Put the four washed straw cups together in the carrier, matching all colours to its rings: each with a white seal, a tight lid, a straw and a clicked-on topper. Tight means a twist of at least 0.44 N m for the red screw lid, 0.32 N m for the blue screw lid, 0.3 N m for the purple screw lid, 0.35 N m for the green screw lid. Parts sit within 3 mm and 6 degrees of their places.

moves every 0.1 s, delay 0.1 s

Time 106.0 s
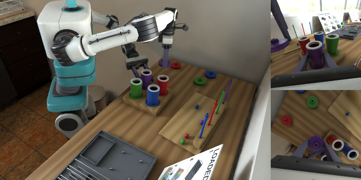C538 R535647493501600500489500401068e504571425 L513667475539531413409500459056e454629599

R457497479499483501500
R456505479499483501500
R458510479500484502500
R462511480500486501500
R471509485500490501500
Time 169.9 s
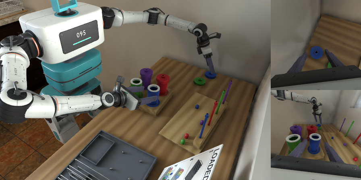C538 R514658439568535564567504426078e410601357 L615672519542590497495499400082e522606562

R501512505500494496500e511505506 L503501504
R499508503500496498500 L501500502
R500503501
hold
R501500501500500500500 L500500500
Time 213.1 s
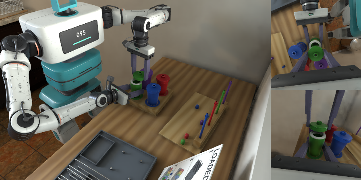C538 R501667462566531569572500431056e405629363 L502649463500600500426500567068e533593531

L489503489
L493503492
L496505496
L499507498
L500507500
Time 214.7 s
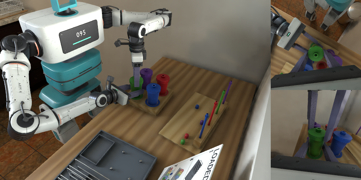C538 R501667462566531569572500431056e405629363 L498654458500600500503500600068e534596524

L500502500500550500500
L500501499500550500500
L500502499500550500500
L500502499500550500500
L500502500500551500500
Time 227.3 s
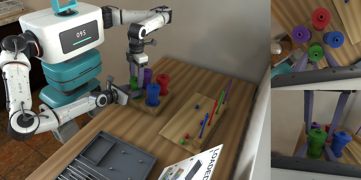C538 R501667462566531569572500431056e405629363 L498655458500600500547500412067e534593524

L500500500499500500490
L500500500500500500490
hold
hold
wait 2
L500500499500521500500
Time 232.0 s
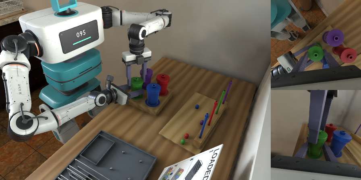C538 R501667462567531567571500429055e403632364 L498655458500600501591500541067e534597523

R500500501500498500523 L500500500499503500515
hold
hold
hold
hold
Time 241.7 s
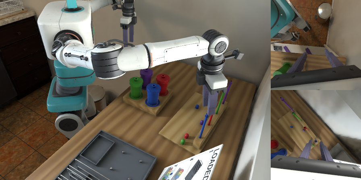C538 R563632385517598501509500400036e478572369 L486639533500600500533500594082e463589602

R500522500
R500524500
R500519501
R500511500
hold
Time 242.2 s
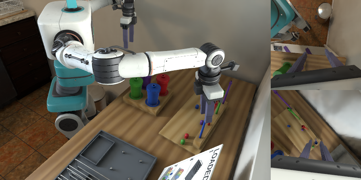C538 R563642386517599501509500400036e479576368 L487639533500600500533500594082e463589602

hold
R500500500501500500464
hold
R500500500500500500500
hold
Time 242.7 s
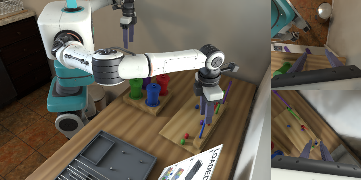C538 R563643385517598502509501400036e478576367 L486639533500600500533500594082e463589602

hold
hold
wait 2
R500499500
R500492500
R500484500
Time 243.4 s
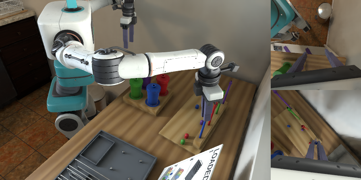C538 R563643385517599502509500400012e478576368 L486639533500600500533500594082e463589602

R500476500
R500472500
R500478501
R500486501
R500494500
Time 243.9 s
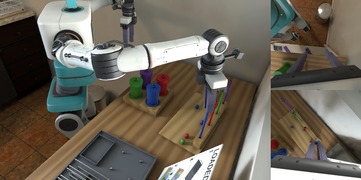C538 R563631386517598502509500400012e478573369 L486639533500600500533500594082e463589602

hold
hold
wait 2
R496494504500498500500
R491487511500496500500
R484477520500493500500
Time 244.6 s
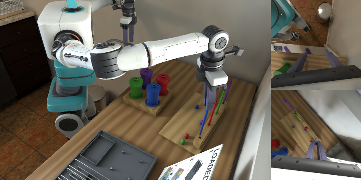C538 R562628387517598502511500401012e478572369 L487639533500600500533500594082e463589602

R478470527500490500500
R474467532500488500500
R472468534500488501500
R471472536501488501500
R469477539501487501500e494489501
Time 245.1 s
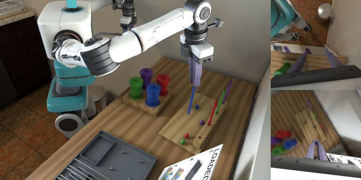C538 R549612403517598505530499405012e474568367 L486639533500600500533500594082e463589602

R467486541500487501500e494490501
R466494542500487501500e496493501
R465499543501488501500
R465500543501488501500
R466500542501488501500
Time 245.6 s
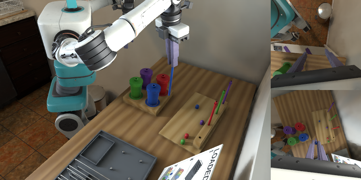C538 R531607425516598509552499414012e471563367 L486639533500600500533500594082e463589602

R469500540501489501500
R476500530500492501500
R484501520500494501500
R491501512e500495503
R496500506
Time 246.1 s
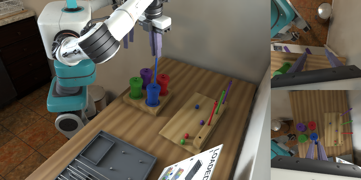C538 R518607441513599511565500424012e473560371 L486639533500600500533500594082e463589602

R499499502501499500500
R500500501
hold
hold
hold
R501501502
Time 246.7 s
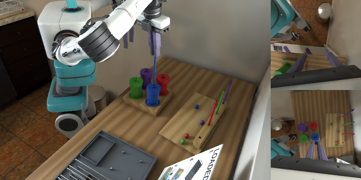C538 R517607442513598512565500424012e473559371 L486639533500600500533500594082e463589602

R502502505
R502502506
R502502505
R501505503
R500508501
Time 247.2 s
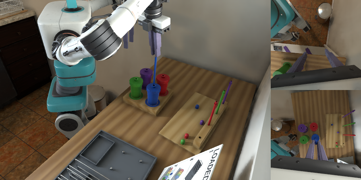C538 R518608445513598512565500424012e474558373 L486639533500600500533500594082e463589602

R500511500
R500515500
R500526500
R500537499
R500543499e502512495
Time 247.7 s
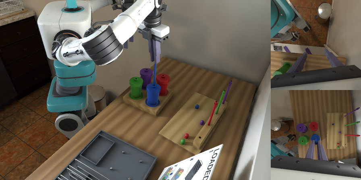C538 R518618445513598512565500424012e475562371 L486639533500600500533500594082e463589602

R500544500
R500541501
R500537500
R500525500
R500512500
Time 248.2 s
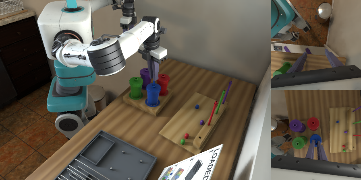C538 R518640445513599512565500424012e477569369 L487639533500600500533500594082e463589602

R499504500
hold
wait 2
R500500500500500500524
hold
hold
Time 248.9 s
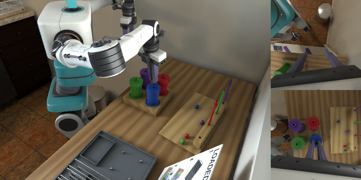C538 R518642445513598512565500424012e477570369 L486639533500600500533500594082e463589602

hold
hold
hold
hold
hold
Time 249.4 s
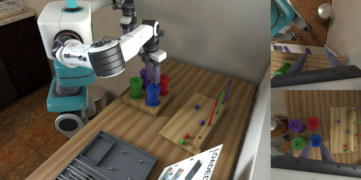C538 R518642445513598512565500424036e477570369 L486639533500600500533500594082e463589602

R500492500
R501482500
R502467499500501500500e495486503
R505456496499503500500
R516459488499504500500
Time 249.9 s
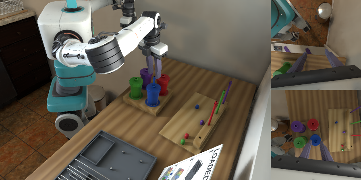C538 R519631444514598512564500423036e476567369 L487639533500600500533500594082e463589602

R529469480500504501500
R539482473500504501500
R543492469500504500500
R544498468500504499500
R545501468499504499500
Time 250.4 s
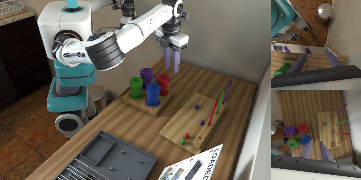C538 R537619431513598511558501419036e476565370 L487639533500600500533500594082e463589602

R545505468499504499500e511499510
R545508468499504499500
R545511469499505499500
R544515470499505499500
R542519471499504499500
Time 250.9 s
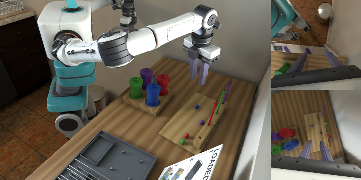C538 R561623414514599509552501414036e483567376 L486639533500600500533500594082e463589602

R538520473499503499500
R529517480499503499500
R519512487
R511507493
R506504496
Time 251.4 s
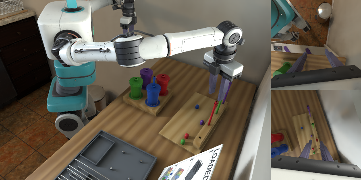C538 R576631403514599508548501412036e493572385 L487639533500600500533500594082e463589602

R503502499500501499500
hold
hold
hold
hold
R500508500
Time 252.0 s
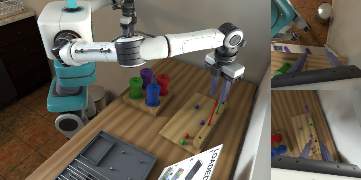C538 R577632403515599508547500412036e493573385 L486639533500600500533500594082e463589602

R501516500
R500522499500499500500
R500524500
R500518500
R500510500
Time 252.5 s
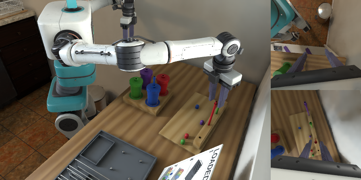C538 R577640403515599508548500412036e493576384 L486639533500600500533500594082e463589602

R500504500
hold
hold
R500500500500500500464
hold
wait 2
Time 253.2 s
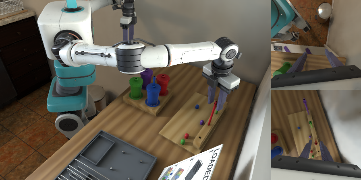C538 R577643403515598508548500412036e493577383 L486639533500600500533500594082e463589602

hold
hold
R500498500
R500492500
R500484500
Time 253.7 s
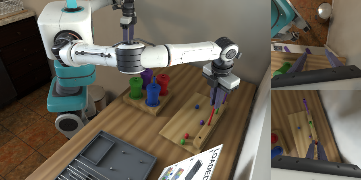C538 R577643403515599508548500412012e493577383 L486639533500600500533500594082e463589602

R500476500
R500472500
R500478501
R500486500
R500494500
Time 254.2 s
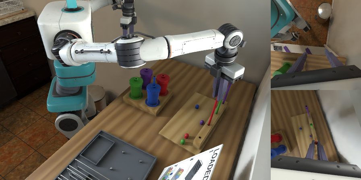C538 R577631403515598508548500412012e493573385 L486639533500600500533500594082e463589602

hold
hold
R497495504500499500500
R493489510500498500500
R486480518500496500500e492486496
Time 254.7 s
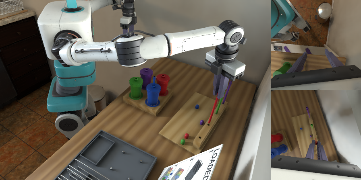C538 R577629404515599508548500412012e493572386 L487639533500600500533500594082e463589602

R481474526500494500500
R477470530500493500500
R475471533500493501500
R474473535501493501500
R473476537501493501500
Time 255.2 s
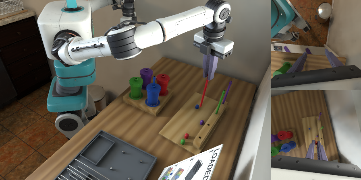C538 R567615417515598509557499418012e488564384 L486639533500600500533500594082e463589602

R472483537500493501500
R471489539500492500500e495489503
R470495541500493500500e495490503
R470498541501493501500e498492505
R470500541501493501500
